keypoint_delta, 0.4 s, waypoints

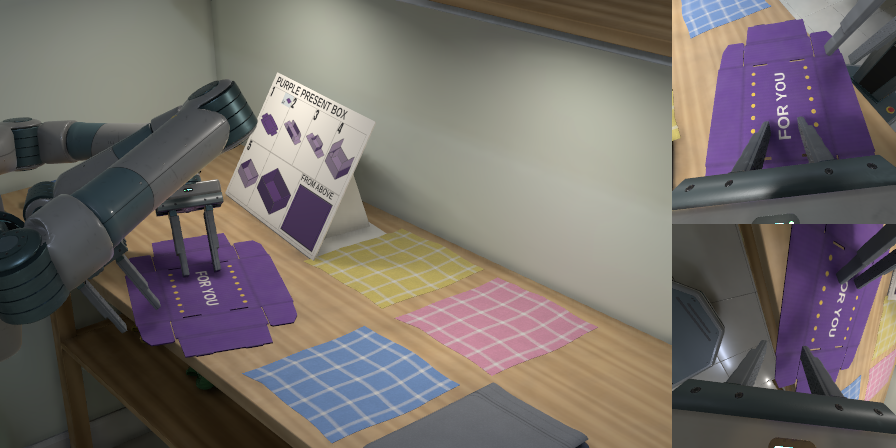R -386 933 1721, 48 87 12, 84 -50 22, 62. L -291 934 1898, 18 82 -55, -95 0 -30, 50. Base. Camera 1754, -1 41 91, 100 3 0

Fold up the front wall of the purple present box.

R521513503499500501499500502 L500505499494501499502502502
